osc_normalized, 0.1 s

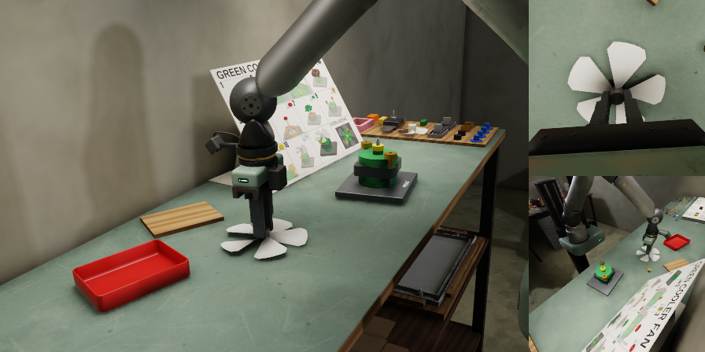R 549 169 26, 0 0 -100, 13 -99 0, 20. Base. Camera 79 846 404, 53 -78 -33, -84 -54 -7

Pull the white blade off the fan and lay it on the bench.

[-0.001, 0.001, 0.003, 0.000, 0.000, 0.000, 0.34, 0.000, 0.000, 0.000]
